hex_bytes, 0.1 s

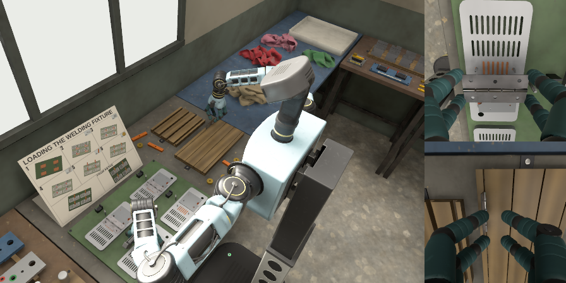R 126 1068 1253, 0 100 0, 82 0 -57, 14, tips 19 -15 131, 19 15 131, -19 15 131, -19 -15 131. L -122 1096 566, 0 100 0, -82 0 57, 76, tips 19 46 131, 19 -46 131, -19 -46 131, -19 46 131. Base. Camera 1139, 7 70 71, 99 -10 0

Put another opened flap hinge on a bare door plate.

7FD7BD86B800800800DF58008008008008008008008008008008008008077FF83C7FF7EC80273E800800800800800800800800800800800800800800800
